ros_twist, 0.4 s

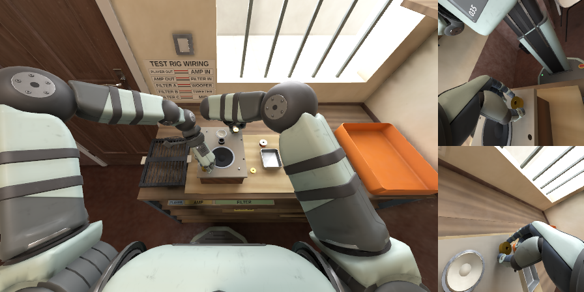R 575 -76 126, 0 0 -100, 63 -78 0, 15, tips 12 20 104, 13 59 106, 6 37 62, -8 34 55. L 379 55 126, 0 0 -100, 74 67 0, 16, tips 13 -19 104, 12 -59 105, 6 -36 62, -8 -34 56. Base. Head 0 55. Camera 127 1 636, 57 0 -82, 0 -100 0

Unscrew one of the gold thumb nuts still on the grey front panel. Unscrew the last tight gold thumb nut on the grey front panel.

right_twist: {linear: {x: -0.001, y: 0.000, z: -0.001}, angular: {x: -0.01, y: -0.01, z: 0.17}}
right_gripper: {position: 0.010}
right_thumb: {thumb_x: 0.000, thumb_y: 0.006, thumb_z: -0.001}
right_index: {index_x: 0.000, index_y: -0.015, index_z: -0.002}
right_middle: {middle_x: 0.000, middle_y: 0.000, middle_z: 0.000}
right_ring: {ring_x: 0.000, ring_y: 0.000, ring_z: 0.000}
left_twist: {linear: {x: 0.001, y: 0.002, z: -0.001}, angular: {x: -0.01, y: 0.00, z: 0.16}}
left_gripper: {position: 0.014}
left_thumb: {thumb_x: 0.000, thumb_y: 0.000, thumb_z: 0.000}
left_index: {index_x: 0.000, index_y: 0.009, index_z: 0.000}
left_middle: {middle_x: 0.000, middle_y: 0.000, middle_z: 0.000}
left_ring: {ring_x: 0.000, ring_y: 0.000, ring_z: 0.000}
cmd_vel: {linear: {x: 0.000, y: 0.000}, angular: {z: 0.000}}
head: {pan: 0.00, tilt: 0.00}
